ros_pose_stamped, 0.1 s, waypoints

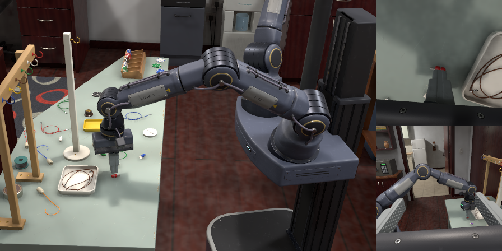R 320 -251 451, 28 96 -7, 96 -28 2, 110. L 631 145 30, 0 0 -100, 100 8 0, 0. Camera 713 1367 924, -21 -83 -52, -98 21 5
right_pose: {position: {x: 0.3196, y: -0.2511, z: 0.4513}, orientation: {x: -0.580, y: -0.445, z: -0.551, w: 0.402}}
right_gripper: {position: 0.1100}
left_pose: {position: {x: 0.6310, y: 0.1447, z: 0.0299}, orientation: {x: -0.679, y: -0.734, z: 0.001, w: 0.002}}
left_gripper: {position: 0.0000}

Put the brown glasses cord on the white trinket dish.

right_pose: {position: {x: 0.3197, y: -0.2510, z: 0.4510}, orientation: {x: -0.580, y: -0.446, z: -0.551, w: 0.402}}
left_pose: {position: {x: 0.6311, y: 0.1463, z: 0.0248}, orientation: {x: -0.679, y: -0.734, z: 0.001, w: 0.002}}
